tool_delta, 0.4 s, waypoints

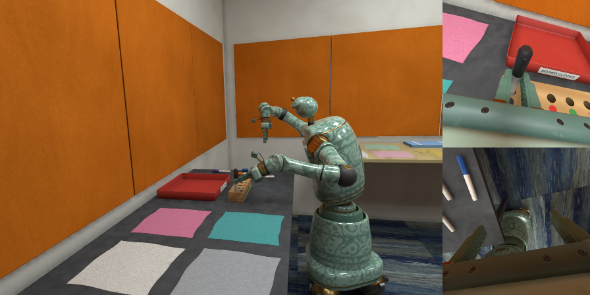R 291 301 1978, 0 100 0, 23 0 97, 110. L 59 391 1336, -88 42 22, 25 1 97, 16. Base. Camera 493, -1 17 99, 100 5 0

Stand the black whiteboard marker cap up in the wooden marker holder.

R500500500500500500500 L490500504500500500484 B500500500
